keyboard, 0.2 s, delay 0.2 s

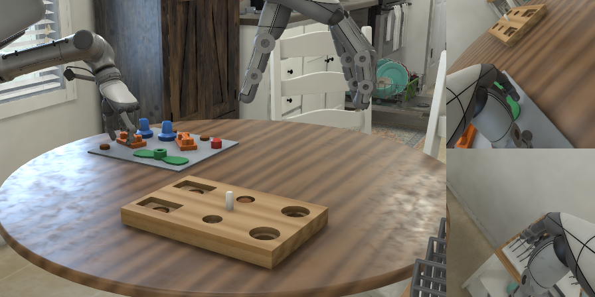R 87 140 659, -1 100 0, 99 1 -15, 104, tips 9 -10 133, 25 112 135, 7 113 135, -11 113 131. L -257 428 1446, 0 100 0, -68 0 73, 35, tips 14 -16 126, 17 -86 127, 7 -47 80, -11 -43 71. Base. Camera 470, 0 30 95, 100 1 0

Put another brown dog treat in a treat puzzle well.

L> a16 w16 q6
